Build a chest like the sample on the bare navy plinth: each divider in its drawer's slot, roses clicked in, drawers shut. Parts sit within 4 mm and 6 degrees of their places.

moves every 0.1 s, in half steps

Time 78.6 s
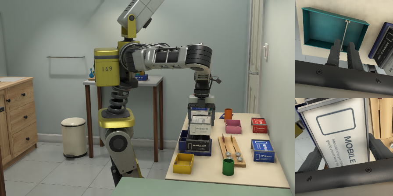C513 R558619623499600496599500483089e548536559 L581628752501600500479500402016e517548775

R479522516499500503500
R494526505
R500520500
R501512502
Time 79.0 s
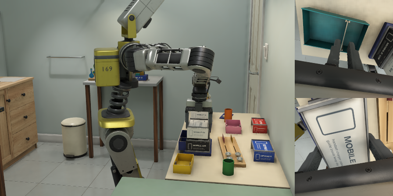C513 R556624625498600496598502483089e550538562 L581628752501600500479500402016e517549775

R504506503
R505502502
R504500503502500499500
R503500501504500498500
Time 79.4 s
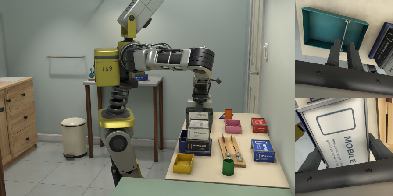C513 R557624625498600497598501483089e550539562 L581628752501600500479500402016e517549775

R500502500505500497500
R499504498506500499500
R499506498
hold
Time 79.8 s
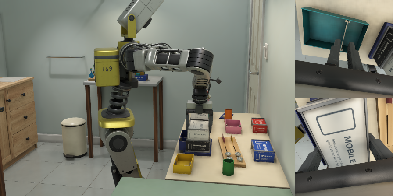C513 R557625625499600500598501483089e549540560 L581628752501600500479500402016e517549775

R499504498
hold
hold
R499502498498500501515 L500500504499510498504
R500500500 L498498510500520496500
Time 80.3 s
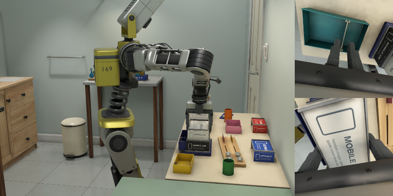C513 R557625625499600500599501483097e549540560 L581628752501600500476500403016e516549775

R500482500 L496496514499528494500
R500462500 L496496514496534493500
R498452501 L494498514496536493500
R501450497 L494498514496536493500
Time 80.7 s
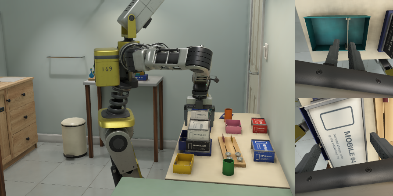C513 R557620625499600499598501483104e548537559 L580627755506600497456500410020e512549778

R510454484 L496496514496538493500e483494511
R518462466 L496496514495538494500
R534474444 L498494513495538494500
R548488428502500499500e452498455 L496496514495536494500
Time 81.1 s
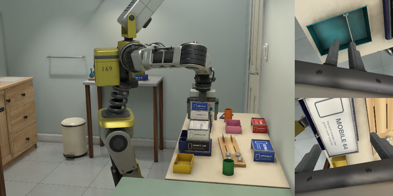C513 R561610618499600499599501483104e541534552 L579626758509599491430500429020e508548780

R556498421 L495496512495536494500
R559504419 L495496512494538497500
R561508418 L495498512494538497500
R563510422499500498500 L494496510494538497500
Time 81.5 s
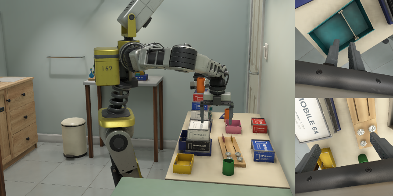C513 R574611600499600501599501483104e532536545 L578625761509598483413500451020e506549781

R560514425 L492496511494538497500
R559514431 L495494512492536497500
R547514444 L493494513492536497500
R531512461 L493496513492538497500
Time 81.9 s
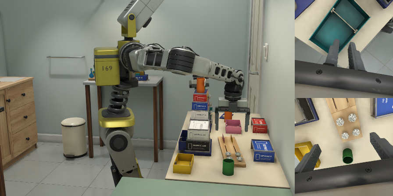C513 R585613586499600501598501483104e531538543 L577624763506597476404500473020e505550782

R517506480 L491496514493538499500
L492496511493538499500
R500500500 L491498514493538499500
L491500514492536502500
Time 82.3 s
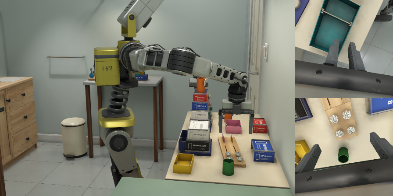C513 R588615582500600500599500483104e531538544 L575624766499595470400500502020e507551781

L493504508494528501500
L497508504496520500500
L498506501498510501500
L500502500
